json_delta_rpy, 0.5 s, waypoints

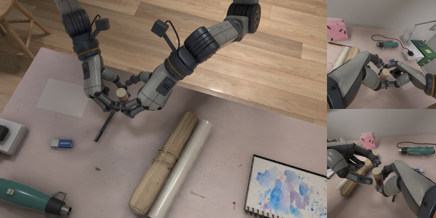R 528 -3 861, 2 72 -69, 100 -4 -1, 18, tips 16 29 124, 24 63 126, 6 63 125, -10 43 56, -22 42 51. L 531 13 913, -2 -74 -67, -99 -5 9, 45, tips 15 -17 125, 24 -77 126, 6 -77 125, -10 -41 63, -22 -40 57. Camera 794 177 1511, -39 -10 -92, -29 96 2

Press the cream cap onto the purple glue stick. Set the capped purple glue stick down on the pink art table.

{"right": {"position": {"x": 9.1, "y": 1.5, "z": 0.1}, "rotation": {"roll": -0.3, "pitch": -0.4, "yaw": -1.7}, "grip": 0.03, "thumb": {"thumb_x": 1.6, "thumb_y": 16.4, "thumb_z": -4.9}, "index": {"index_x": -1.3, "index_y": -8.6, "index_z": -3.0}, "middle": {"middle_x": -0.1, "middle_y": -5.3, "middle_z": -1.5}, "ring": {"ring_x": -0.1, "ring_y": -0.4, "ring_z": 0.3}, "little": {"little_x": 0.3, "little_y": 0.0, "little_z": 0.1}}, "left": {"position": {"x": -7.0, "y": 57.1, "z": 59.4}, "rotation": {"roll": 2.2, "pitch": -3.1, "yaw": 7.8}, "grip": 0.63, "thumb": {"thumb_x": 0.5, "thumb_y": 7.5, "thumb_z": -0.1}, "index": {"index_x": 0.0, "index_y": -7.3, "index_z": 0.0}, "middle": {"middle_x": 0.0, "middle_y": -7.1, "middle_z": -0.1}, "ring": {"ring_x": 0.0, "ring_y": 0.0, "ring_z": 1.9}, "little": {"little_x": 0.9, "little_y": 0.1, "little_z": 2.7}}}
